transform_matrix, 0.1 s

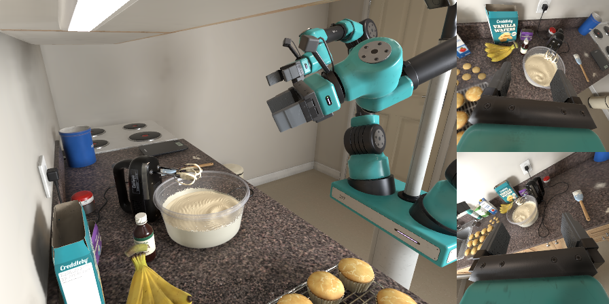R 449 -241 380, 95 7 -31, 0 -97 -22, 94. L 694 142 352, 80 -41 -44, -40 -91 12, 72. Camera 991 590 467, -36 -87 -35, -92 39 -2
right matrix: 0.313 0.000 0.950 0.449 -0.212 -0.975 0.070 -0.241 0.926 -0.224 -0.305 0.380; gripper: 0.094
left matrix: 0.453 -0.397 0.798 0.694 -0.079 -0.910 -0.408 0.142 0.888 0.122 -0.444 0.352; gripper: 0.072

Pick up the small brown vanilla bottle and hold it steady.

left matrix: 0.457 -0.428 0.780 0.714 -0.103 -0.896 -0.431 0.138 0.883 0.117 -0.454 0.338; gripper: 0.069
